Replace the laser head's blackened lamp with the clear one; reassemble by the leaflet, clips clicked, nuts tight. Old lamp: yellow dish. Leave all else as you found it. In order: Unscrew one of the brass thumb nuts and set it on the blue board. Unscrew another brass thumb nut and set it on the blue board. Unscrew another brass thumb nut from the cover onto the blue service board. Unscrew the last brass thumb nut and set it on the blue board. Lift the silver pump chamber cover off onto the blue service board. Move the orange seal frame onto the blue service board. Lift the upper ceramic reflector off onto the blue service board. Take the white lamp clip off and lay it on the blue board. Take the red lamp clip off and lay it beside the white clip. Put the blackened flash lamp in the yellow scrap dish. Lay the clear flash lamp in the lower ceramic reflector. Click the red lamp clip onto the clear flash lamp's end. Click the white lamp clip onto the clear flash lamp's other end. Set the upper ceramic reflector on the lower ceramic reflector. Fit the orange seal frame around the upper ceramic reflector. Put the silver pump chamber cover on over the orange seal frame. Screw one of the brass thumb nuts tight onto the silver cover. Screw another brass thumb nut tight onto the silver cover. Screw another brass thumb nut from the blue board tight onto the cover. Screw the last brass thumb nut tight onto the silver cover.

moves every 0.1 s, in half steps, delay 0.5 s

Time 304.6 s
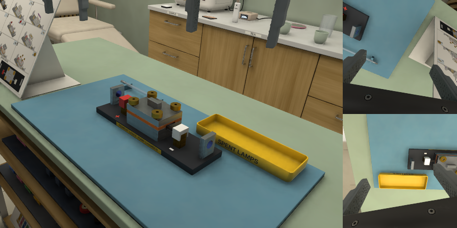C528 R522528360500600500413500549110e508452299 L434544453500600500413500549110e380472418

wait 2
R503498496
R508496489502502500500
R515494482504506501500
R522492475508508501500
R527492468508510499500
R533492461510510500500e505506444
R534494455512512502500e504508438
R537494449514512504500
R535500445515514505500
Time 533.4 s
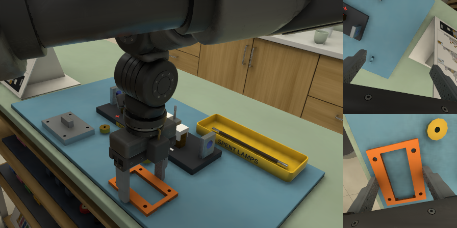C528 R493599358500600500570500571075e528502317 L435544453500600500413500549110e381473418

R504434588
R502444598
R504454604
R505462604
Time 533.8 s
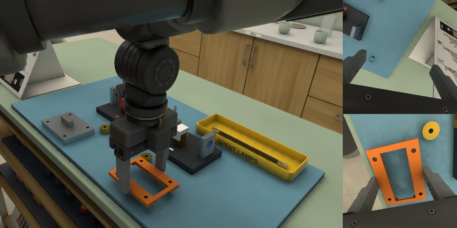C528 R493591360500600500570500571075e527496317 L435544453500600500413500549110e381473418

R505470606
R505478608
R504490604
R505508592
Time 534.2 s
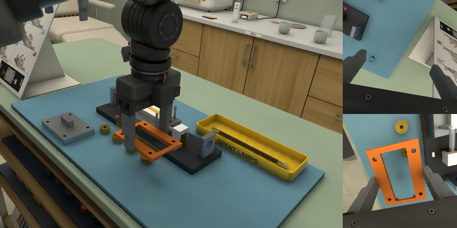C528 R493580374500600500570500571075e522489325 L434544453500600500413500549110e381473418

R504520565
R503524533
R501516508
R500510498
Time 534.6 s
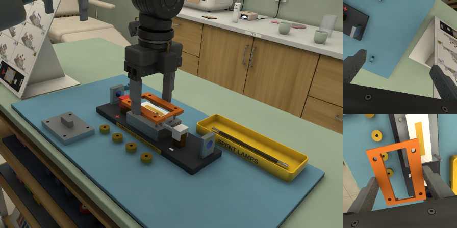C528 R494574395500600500570501571075e513486340 L435544453500600500413500549110e381473418

R500504498
hold
hold
hold
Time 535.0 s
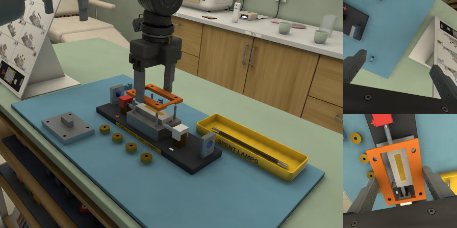C528 R495577409500600500570500571075e506489351 L434544453500600500413500549110e381473418

hold
hold
hold
R500502500
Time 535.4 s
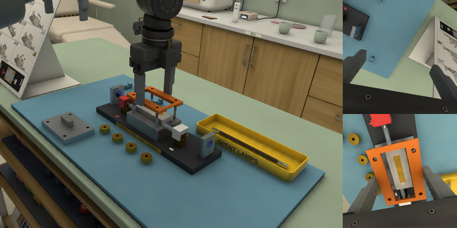C528 R495578409500600500570500571075e506490351 L435544453500600500413500549110e381473418

R500504498
R500508498
R498510498
R498512500
R498512500
R500512500
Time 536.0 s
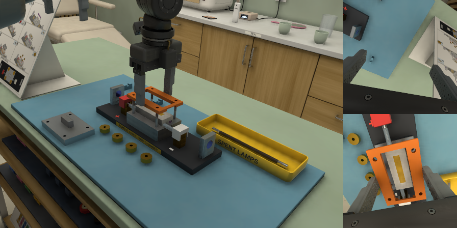C528 R495578409500600500570500571075e507490351 L434544453500600500413500549110e381473418

R500512500
R500512500
R500512500
R500512500
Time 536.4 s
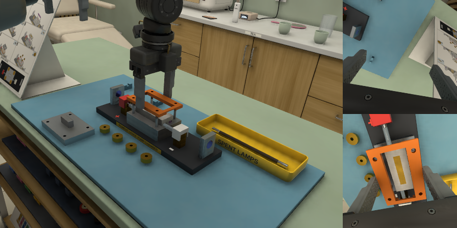C528 R495580408500600500570500571075e507491351 L435544453500600500413500549110e381473418

R500512500
R500512500
R498512500e497500504
R498512500
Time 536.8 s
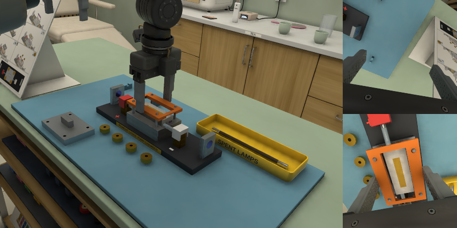C528 R495582408500600500570500571075e507492352 L434544453500600500413500549110e381473418

R500512500
R500510500
R500508500
R500506500
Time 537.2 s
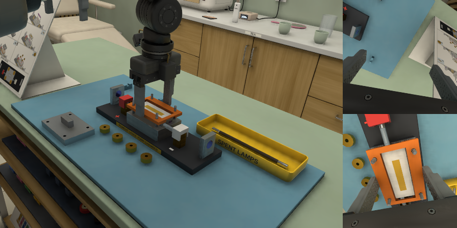C528 R495585409500600500570500571075e507494352 L434544453500600500413500549110e381473418

hold
hold
hold
R500500498500500500510
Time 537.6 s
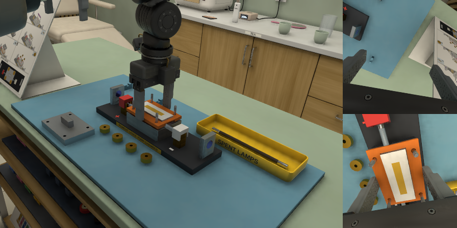C528 R495587409500600500570500571075e507495353 L434544453500600500413500549110e380473418

R500500498500500500509
hold
hold
hold
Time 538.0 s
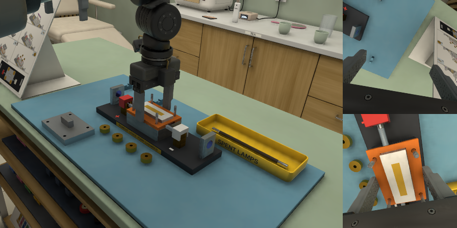C528 R495588409500600500570500571075e507495353 L434544453500600500413500549110e380473418

R500494500
R500488500
R500478500
R494472499
R470458499
R439448498
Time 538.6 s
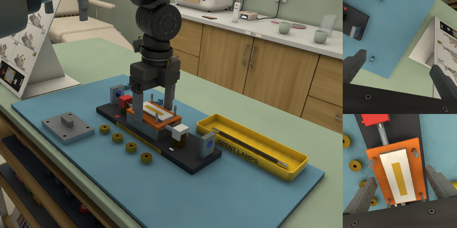C528 R495588408500600500570500571084e507495353 L434544453500600500413500549110e380473418

R408458495
R388478494
R378498492
R377510494
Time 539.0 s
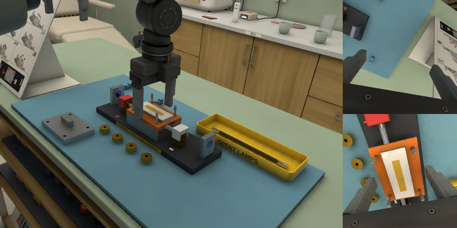C528 R495585408500600500570500571084e507493352 L435544453500600500413500549110e380473418

R380520493
R384528493
R396540493
R416548495
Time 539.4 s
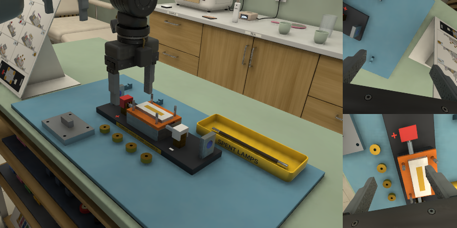C528 R476577407500600500570500571084e501488356 L434544453500600500413500549110e381473418

R450542498
R480528499e484512514
R498516500e495504503
hold
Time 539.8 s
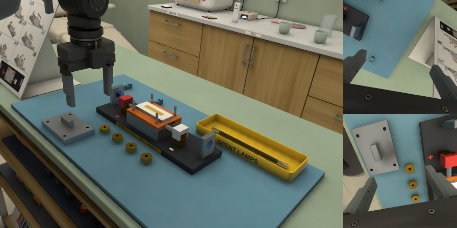C528 R456580406500600500570500571084e494490363 L434544453500600500413500549110e381473418

hold
R500500500
hold
hold
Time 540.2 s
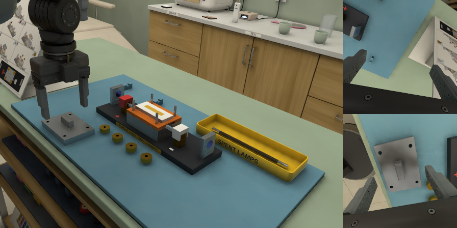C528 R444588405500600500570500571084e488496369 L434544453500600500413500549110e381473418

hold
R500512498500500500460
R500524498500500500460
R500530500500500500460
R500524500500500500460
